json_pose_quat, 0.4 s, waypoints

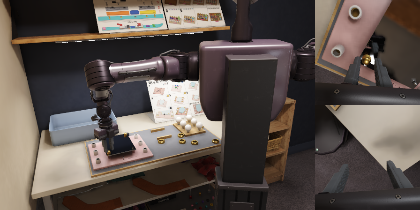R 426 -139 921, 0 0 -100, 99 -14 0, 69. L 150 579 857, 0 0 -100, 80 -60 0, 25. Base. Camera -868 169 1459, 93 14 -34, 14 -99 -4
{"right": {"position": [0.426, -0.139, 0.921], "rotation": [0.001, -0.756, -0.655, 0.000], "gripper": 0.069}, "left": {"position": [0.150, 0.579, 0.857], "rotation": [0.001, 0.896, 0.444, 0.000], "gripper": 0.025}, "base": [0.000, 0.000, 0.000]}

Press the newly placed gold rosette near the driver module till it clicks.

{"left": {"position": [0.163, 0.570, 0.855]}}
